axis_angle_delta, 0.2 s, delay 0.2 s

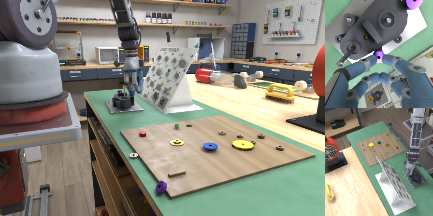R 603 437 80, 7 -4 -100, 65 76 2, 7, tips 18 -10 146, 18 13 147, -18 6 145, -18 -5 146. Base. Camera 288 -566 289, 39 88 -27, 91 -41 0

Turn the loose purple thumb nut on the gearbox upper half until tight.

position: 0.4 1.4 0.3; rotation: 0.01 0.00 1.00 46.5; gripper: 1.5; thumb: 0.0 -0.6 0.0; index: 0.0 0.2 0.0; middle: 0.0 0.9 0.1; ring: 0.0 -1.0 0.1
base: 0.0 0.0 0.0
